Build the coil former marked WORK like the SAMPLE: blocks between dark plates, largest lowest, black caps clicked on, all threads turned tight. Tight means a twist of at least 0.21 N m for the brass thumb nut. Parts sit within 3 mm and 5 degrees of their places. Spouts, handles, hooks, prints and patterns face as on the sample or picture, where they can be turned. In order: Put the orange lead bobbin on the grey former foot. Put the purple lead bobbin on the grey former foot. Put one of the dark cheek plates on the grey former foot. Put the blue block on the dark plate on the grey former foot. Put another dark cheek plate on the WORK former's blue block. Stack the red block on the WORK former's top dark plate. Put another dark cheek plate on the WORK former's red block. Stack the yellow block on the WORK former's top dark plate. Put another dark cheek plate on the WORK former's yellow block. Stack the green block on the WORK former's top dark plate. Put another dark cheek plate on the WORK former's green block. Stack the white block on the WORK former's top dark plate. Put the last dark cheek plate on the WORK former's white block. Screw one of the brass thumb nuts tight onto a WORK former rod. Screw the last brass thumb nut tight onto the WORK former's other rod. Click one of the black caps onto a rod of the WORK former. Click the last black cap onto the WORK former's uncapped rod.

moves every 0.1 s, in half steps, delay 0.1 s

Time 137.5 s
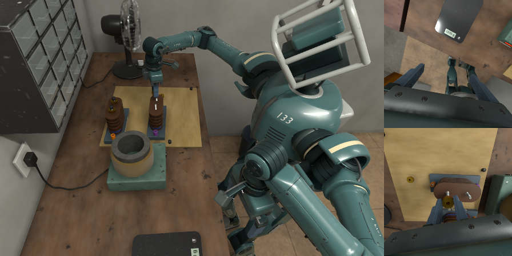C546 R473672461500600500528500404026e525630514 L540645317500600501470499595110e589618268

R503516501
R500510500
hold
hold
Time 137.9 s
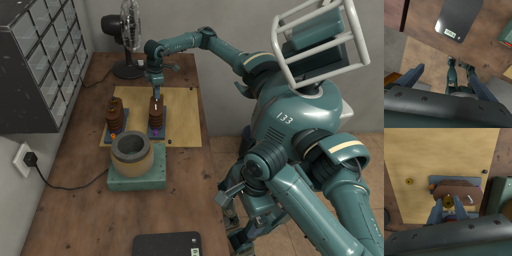C546 R473674461500600500528500404026e525630515 L540645317500600500470500595110e589618268

R500512500
R500522500
R500524500
R500518500500508500500
R500510500498546501500
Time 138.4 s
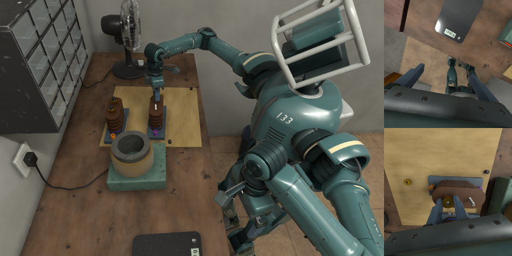C546 R474678461500600500528500404026e526631515 L540645317500600500470500595110e589618268

R497504499500586500500
R497504499500608500500e498498501
R497504499498612501500
R498504501498612501500
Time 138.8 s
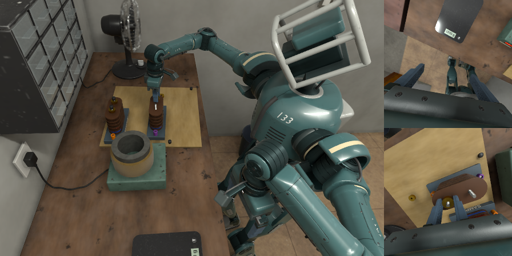C546 R474679461500600500467500406026e526631515 L540645317500600500470499596110e590617268

R498504501498612501500
R498504501498612501500
R498504501498612501500e503496501 Le500502500
R498504501499612503500
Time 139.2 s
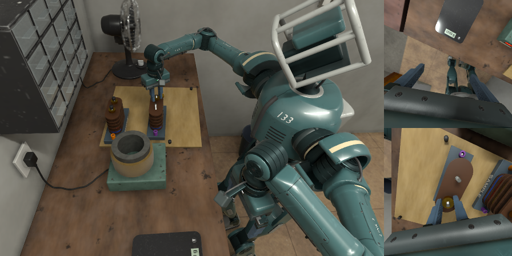C546 R473679461500600500408500460026e526631515 L540645317500600501470499595110e590618268

R498504501501612502500
R498504501500612500500
R498504501498612501500
R501504502501612502500
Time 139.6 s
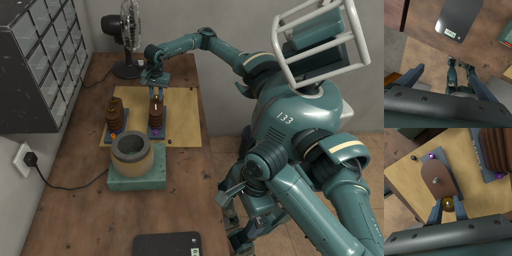C546 R473679461500600500408500540026e526631515 L540645317500600501470499595110e590618268

R501504502500612500500e501498502
R501504502500612500500 Le497506499
R501504502500612500500
R500504500500612500500
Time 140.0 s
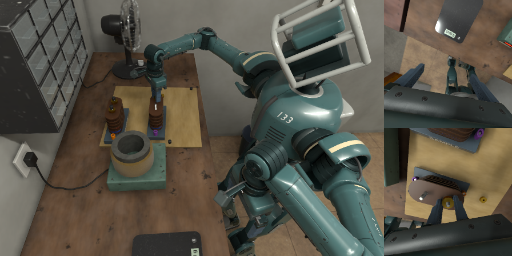C546 R473679461500600500476500597026e526631515 L540645317500600501470500596110e589618268

R500504500500612500500e503494501 Le498500501
R500504500498612501500
R500504500498612501500
R502504499500612500500
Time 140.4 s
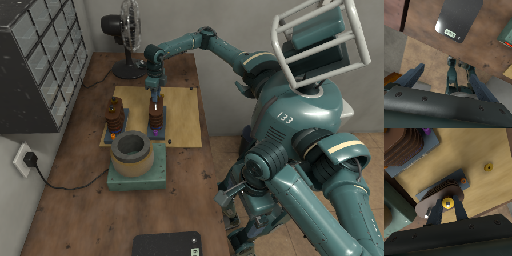C546 R473679461500600500555500583026e526631515 L540645317500600500470500596110e589618268

R502504499500612500500
R502504499498612501500
R502504499498612501500
R499504498498612501500
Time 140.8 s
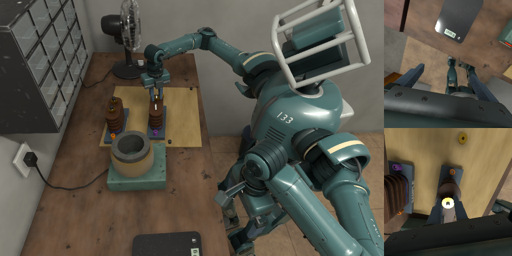C546 R473679461500600500599500516026e526631515 L540645317500600500470500595110e589618268

R499504498500606500500e500494500 Le502500499
R499504498500576500500
R499504498500544500510
R499504498500520500508
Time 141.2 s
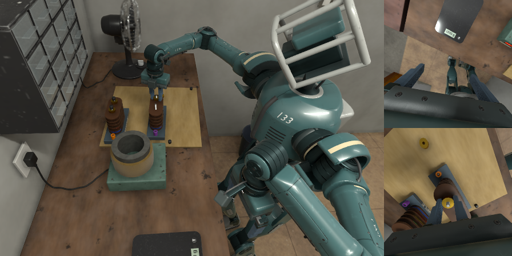C546 R473679461500600500592500460028e526631515 L540645317500600501470499595110e589618268

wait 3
R500500500
hold
hold
R500500500500456500500
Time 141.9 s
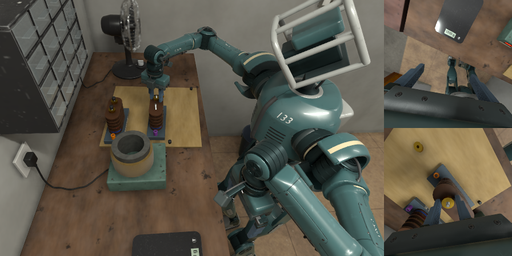C546 R473680461500600500591500458034e526631515 L540645317500600500470500595110e589618268

R500500500500412500500
R500500500500394500500
R500498500500392500500
R500498500500392500500
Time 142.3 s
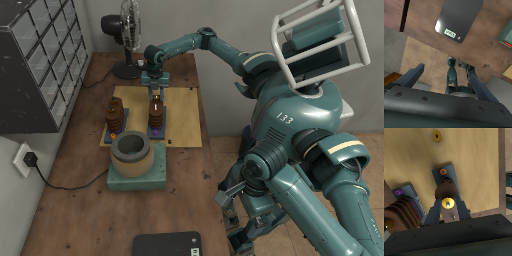C546 R473679461500600500596500527034e526631515 L540645317500600500470500595110e589618268

R500500500500390500500
R500500500500392500500e503496501
R500500500500392500500
R500500500500390500500
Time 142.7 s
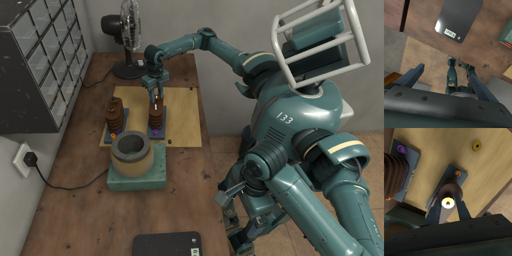C546 R473679461500600500547500588034e526631515 L540645317500600501470499595110e589618268

R500500500500390500500
R498498501501392502500
R500500500501392502500
R500500500502392499500
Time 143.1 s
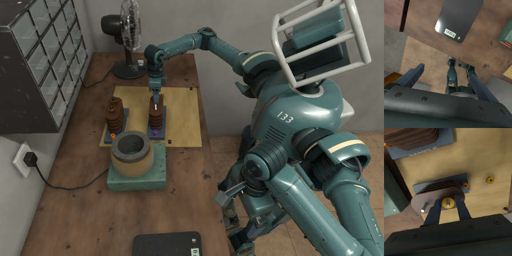C546 R473679461500600500478500598034e526632515 L540645317500600501470500595110e589618268

R500500500502392499500e500494500 Le500502500
R500500500500392500500
R500498500500390500500
R500500500502390499500
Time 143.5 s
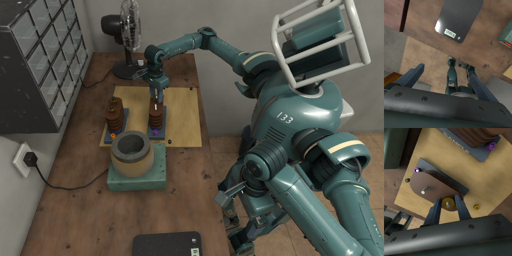C546 R473679461500600500415500552034e526631515 L540645317500600500470500595110e589618268

R500500500502392499500
R500500500500392500500
R500500500499392498500
R500500500500392500500
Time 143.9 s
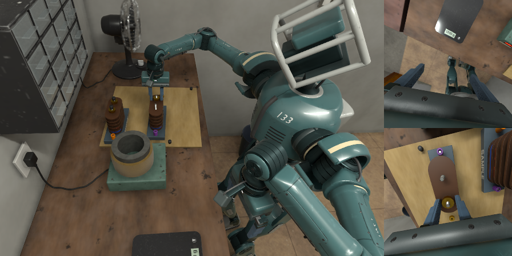C546 R473679461500600500403500474034e526632515 L540645317500600500470500595110e589618268

R500500500500392500500e500494500 Le502500499
R500500500502390499500
R500500500502390499500
R500500500500392500500
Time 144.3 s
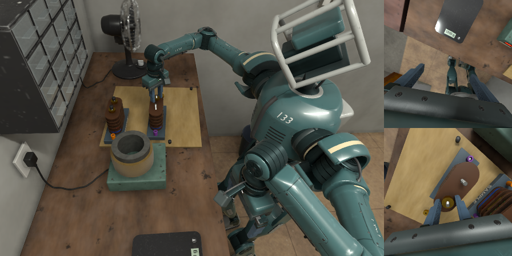C546 R473679461500600500452500412034e526631515 L540645317500600501470499595110e589618268

R500500500500400500500
R500500500500436500500
hold
R500500500500496500500
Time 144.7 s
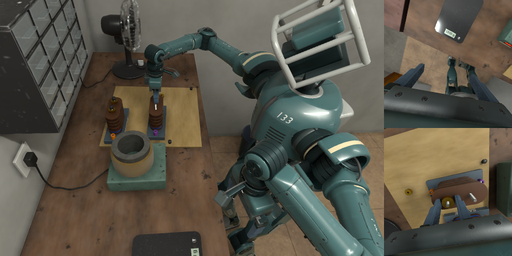C546 R473679461500600500508500400034e526631515 L540645317500600500470499595110e589618268

R500500500500500500466
hold
hold
hold
